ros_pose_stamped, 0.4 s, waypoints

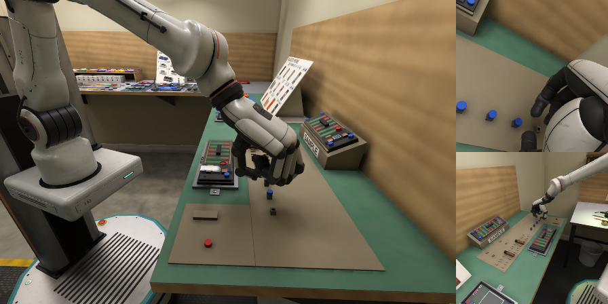R 688 36 873, 0 0 -100, 100 6 0, 13, tips 24 42 155, 25 91 157, 9 62 105, -14 57 94, -30 55 85. Base. Camera 749 -343 1143, -32 83 -46, 93 37 1
pose: {position: {x: 0.6877, y: 0.0356, z: 0.8726}, orientation: {x: 0.686, y: 0.727, z: 0.000, w: 0.003}}
gripper: {position: 0.0127}
thumb: {thumb_x: 0.0243, thumb_y: 0.0423, thumb_z: 0.1548}
index: {index_x: 0.0251, index_y: 0.0907, index_z: 0.1570}
middle: {middle_x: 0.0091, middle_y: 0.0618, middle_z: 0.1053}
ring: {ring_x: -0.0142, ring_y: 0.0571, ring_z: 0.0940}
little: {little_x: -0.0301, little_y: 0.0552, little_z: 0.0847}
base: {forward: 0.0000, left: 0.0000, turn_left: 0.000}

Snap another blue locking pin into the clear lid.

pose: {position: {x: 0.7001, y: 0.0426, z: 0.8699}, orientation: {x: 0.680, y: 0.733, z: -0.002, w: 0.000}}
gripper: {position: 0.0079}
thumb: {thumb_x: 0.0243, thumb_y: 0.0463, thumb_z: 0.1528}
index: {index_x: 0.0251, index_y: 0.0867, index_z: 0.1550}
middle: {middle_x: 0.0091, middle_y: 0.0618, middle_z: 0.1033}
ring: {ring_x: -0.0142, ring_y: 0.0571, ring_z: 0.0920}
little: {little_x: -0.0301, little_y: 0.0562, little_z: 0.0827}
base: {forward: 0.0001, left: -0.0001, turn_left: 0.000}
